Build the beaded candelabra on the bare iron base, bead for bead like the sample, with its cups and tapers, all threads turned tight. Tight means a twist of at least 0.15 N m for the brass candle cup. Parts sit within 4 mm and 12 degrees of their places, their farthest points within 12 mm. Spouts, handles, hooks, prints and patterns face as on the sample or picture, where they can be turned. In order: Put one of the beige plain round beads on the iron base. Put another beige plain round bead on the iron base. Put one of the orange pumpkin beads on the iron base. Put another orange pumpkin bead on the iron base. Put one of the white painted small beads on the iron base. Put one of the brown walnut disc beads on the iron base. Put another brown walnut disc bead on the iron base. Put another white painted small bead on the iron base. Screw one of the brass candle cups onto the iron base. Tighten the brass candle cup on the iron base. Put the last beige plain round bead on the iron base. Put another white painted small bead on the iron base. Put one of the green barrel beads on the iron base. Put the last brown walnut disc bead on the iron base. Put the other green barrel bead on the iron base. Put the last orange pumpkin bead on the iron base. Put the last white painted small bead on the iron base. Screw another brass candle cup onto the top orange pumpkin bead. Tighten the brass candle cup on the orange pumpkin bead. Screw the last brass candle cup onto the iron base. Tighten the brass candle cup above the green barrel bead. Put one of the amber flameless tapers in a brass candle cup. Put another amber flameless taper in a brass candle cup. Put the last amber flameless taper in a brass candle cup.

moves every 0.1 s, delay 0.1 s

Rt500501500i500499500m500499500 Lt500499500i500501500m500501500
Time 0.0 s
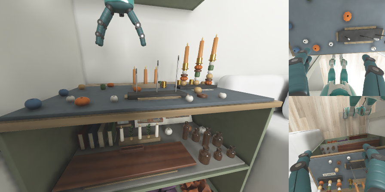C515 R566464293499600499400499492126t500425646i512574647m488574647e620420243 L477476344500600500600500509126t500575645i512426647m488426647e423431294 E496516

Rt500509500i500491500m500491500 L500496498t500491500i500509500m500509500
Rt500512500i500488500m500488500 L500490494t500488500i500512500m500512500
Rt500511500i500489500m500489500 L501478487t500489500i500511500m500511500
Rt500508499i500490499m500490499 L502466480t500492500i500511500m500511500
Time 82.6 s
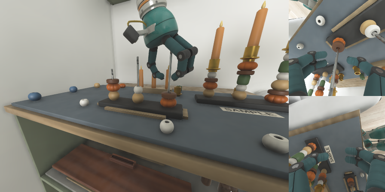C515 R588489292500600500446500416036t500473629i512526630m488526630e636450238 L514504316532595507449511585044t500531630i512470630m488470631e424435296 E496516

L500500500
hold
Li500499500
Lt500505506i500494506m500495506
Lt500518514i500481514m500481514
Lt500533516i500466516m500466516
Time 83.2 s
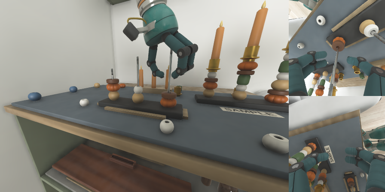C515 R588489292500600500446500416036t500473629i512526630m488526630e636450238 L514504316532595507449511585050t500534633i512467634m488467634e424435296 E496516

Lt500533511i500464510m500463510
Lt500526503
Lt500514499i500489499m500489499
hold
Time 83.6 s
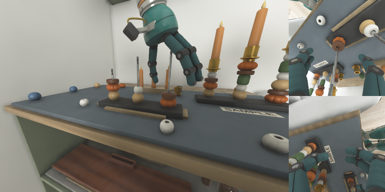C515 R588489292500600500446500416036t500473629i512526630m488526630e636450238 L514504316532595507449511585126t500574646i512427647m488427647e424435296 E496516

hold
L499502495500500502500t500496500i500504500m500504500
L497504487499499505500t500488500i500512500m500512500
L495507476498499510500i500512500
L493510467497499514500t500491499i500511499m500510499
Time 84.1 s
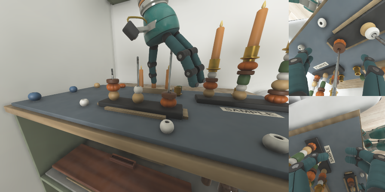C515 R588489292500600500446500416036t500473629i512526630m488526630e636450238 L513505312527596506447509585115t500567646i512435647m488435647e426433295 E496516

L492512462496499516500t500493499i500511499m500510499
L492511463496499516500t500494500i500512500m500511500
L494509472497500512500t500494500i500513500m500512500e522490497
L496506483498500508500t500493500i500513500m500512500e515493497
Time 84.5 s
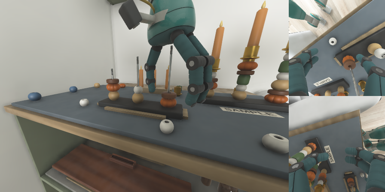C515 R588489292500600500446500416036t500473629i512526630m488526630e636450238 L509510297505600501445502584093t500558646i512449646m488447647e436428295 E496516

L498502492t500492500i500512500m500512500e507498499
Lt500492500i500512500m500512500
Lt500491500i500512500m500512500
L500501500t500491500i500512500m500512500
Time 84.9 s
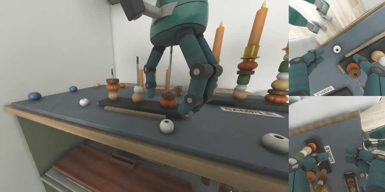C515 R588489292500600500446500416036t500473629i512526630m488526630e636450238 L509511294500600500445500584070t500549646i512463646m488461647e438427294 E496516

Lt500491500i500511500m500512500
L500500500t500491500i500505500m500505500
Lt500488500i500504500m500505500
Lt500488500m500503500
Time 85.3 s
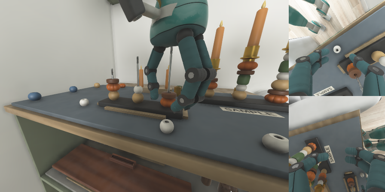C515 R588489292500600500446500416036t500473629i512526630m488526630e636450238 L509511294500600500445500584048t500538646i512474646m488472647e438427295 E496516

Lt500498500i500501500m500501500
Lt500493498i500507499m500508499
Lt500496499i500501500m500501500
Lt500490498i500505499m500506499
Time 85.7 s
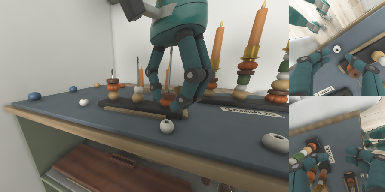C515 R588489292500600500446500416036t500473629i512526630m488526630e636450238 L509511294500600500445500584035t500529645i512478646m488477646e438427295 E496516

Lt500482494i500511496m500512496
Lt500499500i500499500m500500499
Lt500505502i500494501m500494501
hold
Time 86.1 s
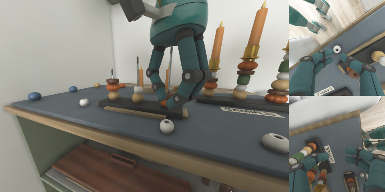C515 R588489292500600500446500416036t500473629i512526630m488526630e636450238 L509511294500600500445500584019t500519643i512482645m488483644e438427295 E496516

hold
Li500498501
hold
hold
L499508501
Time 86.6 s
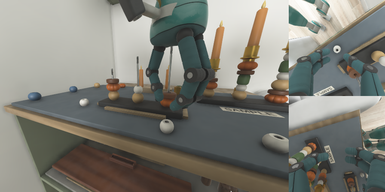C515 R588489292500600500446500416036t500473629i512526630m488526630e636450238 L509511294500600500445500584033t500525645i512475647m488476646e438427295 E496516

L499516501
L499524501
L499527501
L500524501
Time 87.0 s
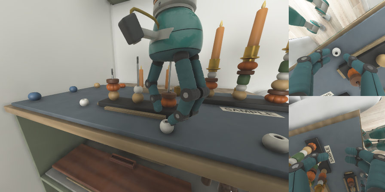C515 R588489292500600500446500416036t500473629i512526630m488526630e636450238 L508520294500600500445500584033t500525645i512475647m488475646e440432297 E496516

L500516500
L500508500
hold
L500500500
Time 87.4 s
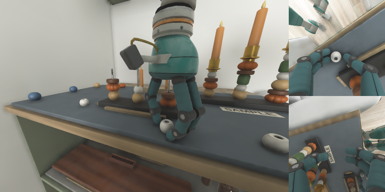C515 R588489292500600500446500416036t500473629i512526630m488526630e636450238 L508525294500600500445500584033t500525645i512475647m488476646e441435298 E496516

Lt500496500i500504500m500503500
Li500505500m500504500
Lt500496500i500505500m500504500
Lt500496500i500505500m500504500
Lt500496500i500504500m500504500
Lt500499500i500501500m500500501
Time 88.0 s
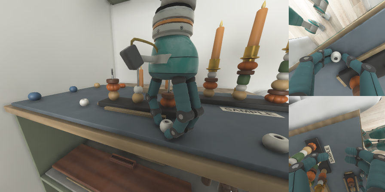C515 R588489292500600500446500416036t500473629i512526630m488526630e636450238 L508525294500600500445500584023t500520645i512481647m488480646e440435298 E496516

Lt500494498i500505498m500505499
Lt500488495i500510496m500510496
Lt500484493i500513495m500513495
Lt500485494i500511496
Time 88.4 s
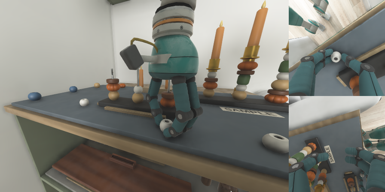C515 R588489292500600500446500416036t500473629i512526630m488526630e636450238 L508525294500600500445500584018t500518644i512484646m488482646e440435298 E496516

Li500511496m500512496
hold
hold
L500493500
L499485501
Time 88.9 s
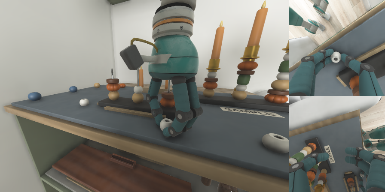C515 R588489292500600500446500416036t500473629i512526630m488526630e636450238 L508525294500600500445500584017t500517644i512484646m488482646e440434298 E496516

L497475503500498500500
L493469507500495500500
L487462514500491500500
L481458521500488501500
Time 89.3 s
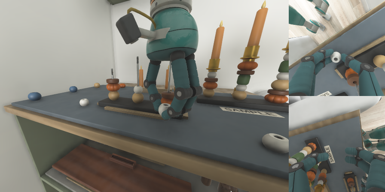C515 R588489292500600500446500416036t500473629i512526630m488526630e636450238 L506513296500600500441500581017t500517644i512484646m488482646e434428295 E496516

L477457525500486501500
L474460528500485500500
L471465531500485500500e474487487
L468469534500485500500
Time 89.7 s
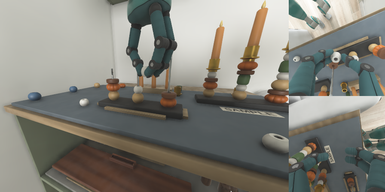C515 R588489292500600500446500416036t500473629i512526630m488526630e636450238 L495495307500600500425500566017t500517644i512484646m488482646e423422289 E496516

L466475536500485501500
L465482537500485501500
L465492537501485500500
L467500534501486500500
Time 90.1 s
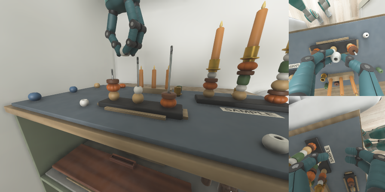C515 R588489292500600500446500416036t500473629i512526630m488526630e636450238 L480486323500600500412500548017t500517644i512484646m488482646e414422286 E496516

L476504525500490501500
L486505516500494501500
L494503508
L498501502501499500500
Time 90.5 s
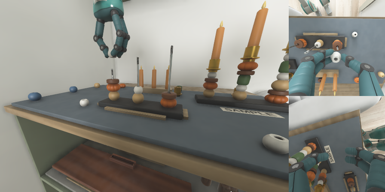C515 R588489292500600500446500416036t500473629i512526630m488526630e636450238 L471487332500600500407500536017t500517644i512484646m488482646e412424287 E496516

hold
hold
L500505499
L500510497
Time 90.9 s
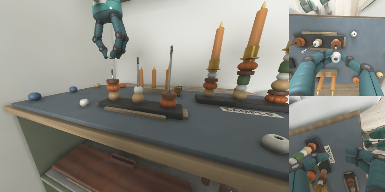C515 R588489292500600500446500416036t500473629i512526630m488526630e636450238 L471487332500600500407500535017t500517644i512484646m488482646e411424286 E496516

L499515496
L499517497
L500516498
L500514499
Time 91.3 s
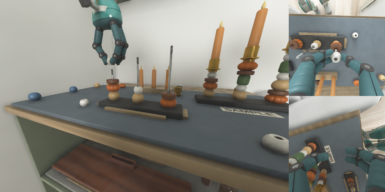C515 R588489292500600500446500416036t500473629i512526630m488526630e636450238 L470494331500600500407500536017t500517644i512484646m488482646e410427287 E496516

L500516500
L500518500
L500516500
L500512500t500489496i500508498m500510497
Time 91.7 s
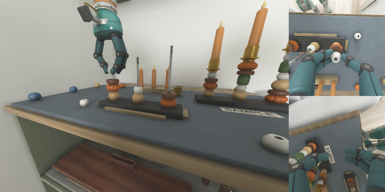C515 R588489292500600500446500416036t500473629i512526630m488526630e636450238 L470501331500600500407500536017t500517644i512484646m488482646e410430289 E496516

Lt500496499i500503499m500503499
Lt500501500i500499500m500499500
L500501500t500502500i500498500m500498500
Lt500503500i500497500m500497500
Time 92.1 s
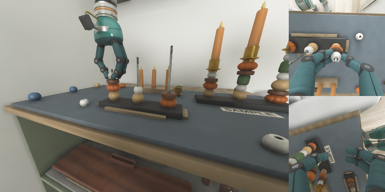C515 R588489292500600500446500416036t500473629i512526630m488526630e636450238 L470503331500600500407500536020t500519645i512483646m488481646e410430289 E496516

hold
Li500497500m500497500
hold
Li500498500m500499500
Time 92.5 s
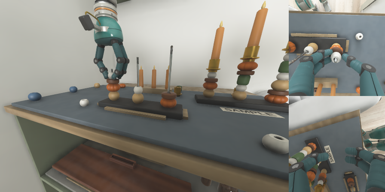C515 R588489292500600500446500416036t500473629i512526630m488526630e636450238 L470503331500600500407500536025t500521645i512481646m488479646e410430289 E496516

hold
Lm500501500
hold
Lt500501500i500498500m500500501
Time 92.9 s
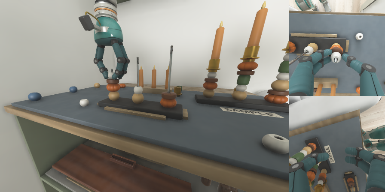C515 R588489292500600500446500416036t500473629i512526630m488526630e636450238 L470503331500600500407500536025t500521645i512479646m488478646e410430289 E496516

Ri500500501m500500501 Lt500502501i500498501m500499501
Rt500495506i500506506m500506506
Rt500480515i500520515m500520515 Lm500499500
Rt500465517i500537516m500537516 Lt500501500i500499500
Rt500464510i500540509m500540509
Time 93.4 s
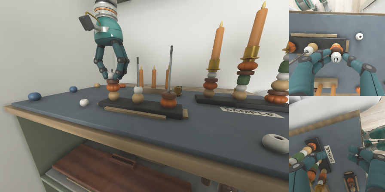C515 R588489292500600500446500416075t500454644i512546645m488546645e636450238 L470503331500600500407500536029t500523646i512477646m488477647e410430289 E496516

Rt500471502m500527502
Ri500513499m500513499
hold
Rt500498499
R501500501t500504500i500496500m500496500 L500499500
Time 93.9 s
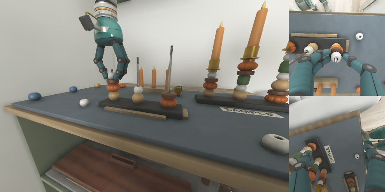C515 R588489292500600500446500416126t500425646i512574647m488574647e636450238 L470503331500600500407500536030t500524646i512477646m488477647e410430289 E496516

R505500505501499501500t500512500i500488500m500488500 L500493500e501494497
R512500510501498502500 L500485500
R523500518502495503500t500510499i500490499m500489499 L499476500
R532499527503493504500t500507499i500489499m500489499 L496471498500499500500t500505500i500496500m500496500
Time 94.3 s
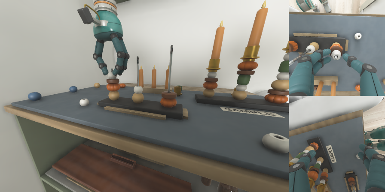C515 R594489297497600501450500414107t500438646i512562647m488561647e636450237 L470497331500600501407500536030t500524646i512477646m488477647e410427288 E496516

R536499534503492506500t500505500i500489500m500489500 L485472493500495500500t500507500i500494500m500494500
R537500539503491506500t500505500i500488500m500488500 L472477487499492500500
R533501543503490506500t500506500i500487500m500487500 L460484481499490500500t500503500
R529502547503490506500t500508500i500488500m500488500 L453490478500488500500
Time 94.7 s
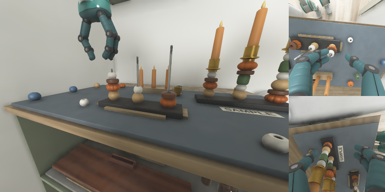C515 R608489313487599504462499408086t500445646i512547647m488547646e635448241 L459487325500600500403500526042t500530646i512471646m488472647e400423279 E496516

R524503550503490506500t500508500i500488500m500488500 L450494476500487500500e459499465
R519504551503490506500t500509500i500488500m500488500 L450496476499488500500
R510509551503490507500t500509500i500488500m500488500 L449498476499488500500
R499514550503489508500t500509500i500489500m500490500 L449500476499488500500
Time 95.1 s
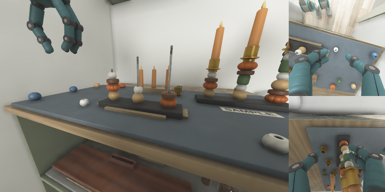C515 R616491335476597505476499403061t500455646i512533647m488533647e631444258 L438485314501600500400500507042t500530646i512471646m488471647e383425263 E496516

R484520544502488509500t500509500i500495500m500495500e481495544 L450501476499488500500e465521462
R472525536502488509500t500512500i500496500m500496500 L450500476500488501500
R465526527502490508500t500512500 L452500477500489501500
R465525518501491507500t500503499i500496499m500496499 L457500479499490500500
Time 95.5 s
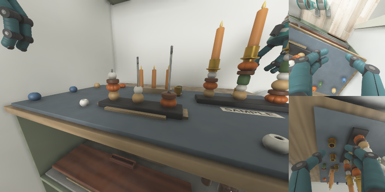C515 R606501350463593502492499400042t500468646i512527647m488527647e623444275 L417485304500600501401501490042t500530646i512471646m488471647e369434246 E496516

R473518511501494505500t500512497i500489498m500489498 L468500485499492500500
R483511506501497503500t500504499i500498500m500498500 L480500491500495501500
R492505502500498502500t500514497i500493498m500493498 L491500496500498501500
Rt500498501i500505501m500506501
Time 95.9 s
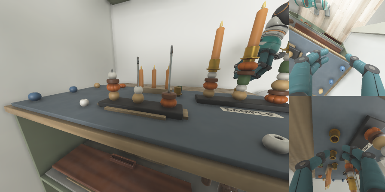C515 R598506353458591500499500400028t500476644i512521646m488521646e620446279 L407485299500600500402500482042t500530646i512471646m488471647e366439237 E496516

R500501500i500505501
Rt500494502
R500500500
hold
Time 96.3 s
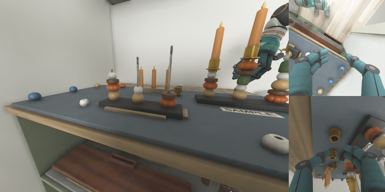C515 R598506353457591500499500400036t500473645i512526646m488526646e620446279 L407485299500600500402500482042t500530646i512471646m488471647e366439237 E496516

hold
R503507502
R505515504
R505524504 L500500500
R504528503
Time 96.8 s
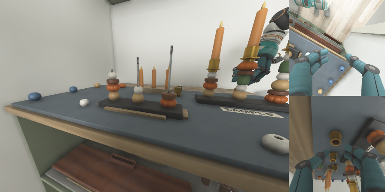C515 R599512355458591500499500400036t500473645i512526646m488526646e619448281 L407485299500600500402500482042t500530646i512471646m488471647e366439237 E496516

R502524502
R500516501
R500508500
hold
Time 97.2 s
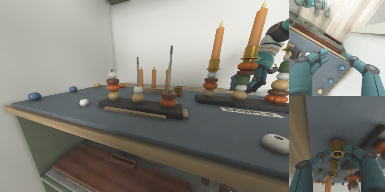C515 R600520355458591500499500400036t500473645i512526646m488526646e619451283 L407485299500600500402500482042t500530646i512471646m488471647e366439237 E496516

hold
Rt500504500i500496500m500496500
Rt500505500i500495500
Rt500505500m500495500
Rt500505500i500495500m500496500
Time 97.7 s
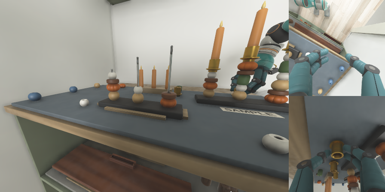C515 R600520355458591500499500400028t500477645i512522647m488523646e619451282 L407485299500600500402500482042t500530646i512471646m488471647e366439237 E496516

Rm500496500
Rt500507498i500495499m500496499
Rt500513495i500490496m500491497
Rt500517493i500486495m500489496
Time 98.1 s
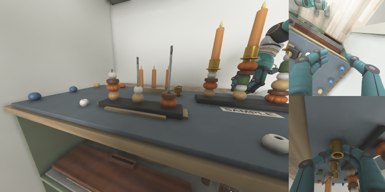C515 R600520355458591500499500400023t500480645i512520647m488519646e619451282 L407485299500600500402500482042t500530646i512471646m488471647e366439237 E496516

hold
Rt500514495i500487496m500491497
hold
hold
R500493500e499494497
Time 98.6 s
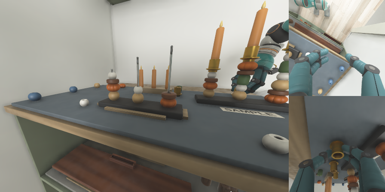C515 R600520355458591500499500400022t500481645i512520646m488518646e619451282 L407485299500600500402500482042t500530646i512471646m488471647e366439237 E496516

R500485500e499491496
R500471500
R500459500500500499500
R496453500t500516494i500485495m500489497
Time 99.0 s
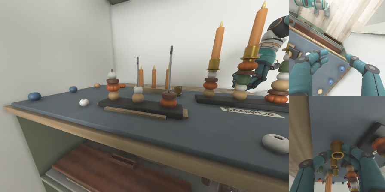C515 R600511355458591500499500400022t500481645i512520646m488519646e619447281 L407485299500600500402500482042t500530646i512471646m488471647e366439237 E496516

R491452500500498500500t500518493i500484494m500487496
R484453500500496500500t500520491i500482493m500486495
R476453500500494500500t500519492
R471455500500493500500e486482508
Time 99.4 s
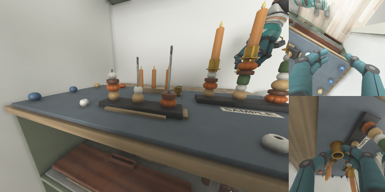C515 R595491355458591499503500400021t500481645i512520646m488518646e617441281 L407485299500600500402500482042t500530646i512471646m488471647e366439237 E496516

R468456500500493500500i500483494
R466458499500493500500
R463461499500492500500
R459466499500492500500
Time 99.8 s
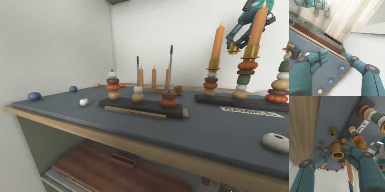C515 R580472354458591495514501401021t500481645i512520646m488518646e609433286 L407485299500600500402500482042t500530646i512471646m488471647e366439238 E496516

R455471498500492500500
R452478498500492500500
R449484497499492500500e476488512
R447489497500492500500e476489512
